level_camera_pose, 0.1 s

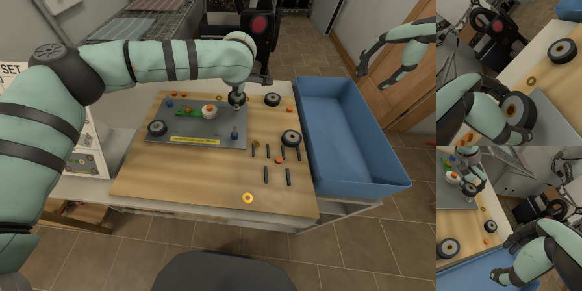R 300 201 297, 0 100 0, -39 0 92, 34, tips 12 16 105, 18 62 105, 3 62 105. L 49 350 432, 0 100 1, -7 1 -100, 52, tips 13 -7 104, 18 -72 106, 3 -71 105. Base. Head 7 42. Camera 445, -3 82 57, 100 3 0
R575550324500600500461500592034t500500500i500500500m500500500 L512588358500600501493501400052t500500500i500500500m500500500 B500500500 E500500

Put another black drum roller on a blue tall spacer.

Ri500499500 L499586361500600500519500402037t500490499i500506499m500504499
